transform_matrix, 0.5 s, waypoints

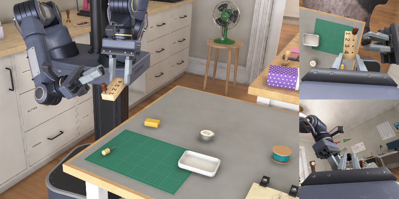R 529 294 1028, 6 86 50, 97 8 -24, 15. L 479 342 993, 25 4 -97, -5 -100 -6, 39. Camera 1397 751 1376, -86 -29 -41, -33 94 2
right matrix: 0.244 0.968 0.055 0.529 -0.499 0.076 0.863 0.294 0.832 -0.238 0.502 1.028; gripper: 0.015
left matrix: 0.968 -0.051 0.246 0.479 -0.063 -0.997 0.043 0.342 0.243 -0.057 -0.968 0.993; gripper: 0.039

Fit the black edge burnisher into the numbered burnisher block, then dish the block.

right matrix: 0.244 0.968 0.056 0.527 -0.499 0.076 0.863 0.313 0.831 -0.238 0.502 1.025; gripper: 0.000
left matrix: 0.968 -0.050 0.247 0.479 -0.063 -0.997 0.043 0.342 0.244 -0.057 -0.968 0.993; gripper: 0.000
